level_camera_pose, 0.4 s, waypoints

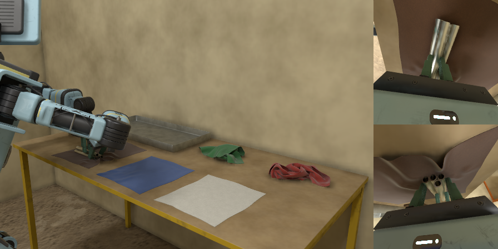R -408 547 1514, -43 82 37, -65 0 -76, 49. L -456 533 1545, 0 100 0, 65 0 76, 17. Base. Camera 1366, 0 26 97, 100 -1 0
R398637628457582537435500424049 L386633636500600500565500576017 B500500500

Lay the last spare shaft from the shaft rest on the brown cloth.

R398637628457582537435500424048 L386631636500600500565500576031
